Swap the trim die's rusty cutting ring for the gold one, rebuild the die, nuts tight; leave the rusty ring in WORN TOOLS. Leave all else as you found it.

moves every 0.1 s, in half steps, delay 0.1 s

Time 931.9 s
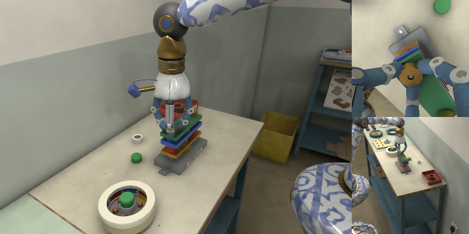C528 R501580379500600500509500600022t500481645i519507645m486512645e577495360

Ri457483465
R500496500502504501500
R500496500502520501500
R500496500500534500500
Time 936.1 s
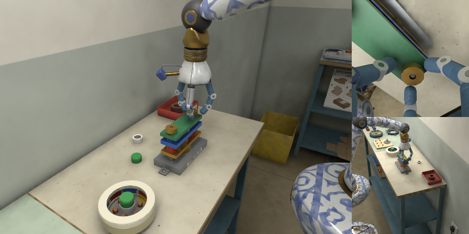C528 R515580402500600500526500596043t500471646i525514646m475515647e584491366

R496500505t500502500i498499500m502499500
Rt500508500i493496500m507496500
Rt500511500i490495500m510494500
Rt500511500i490495500m502499500
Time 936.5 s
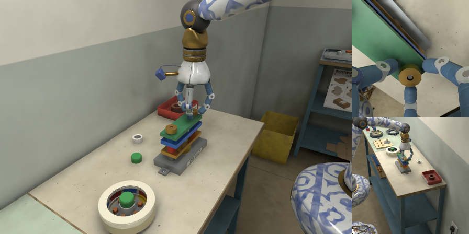C528 R515580403500600500526500596035t500476646i522512646m477514647e583492366

Rt500502498i495497497m507495496
Rt500502497m508494495
R500500500498502499500t500509496i490493495m514490494
R500498500500512500500m511493497
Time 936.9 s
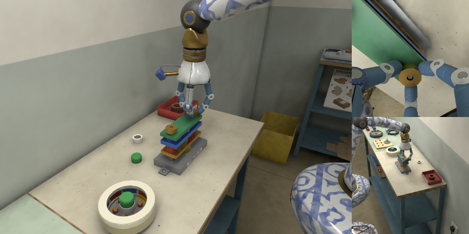C528 R515580403500600500526500596026t500479645i517510645m482511645e583492366

R500498500500522500500t500510497i488492495m511493496
R500500500500526500500t500511496i487492494m512492495
R500500500500526500500i485492493m513490494
R500500500500526500500t500513495i484492492m513489493
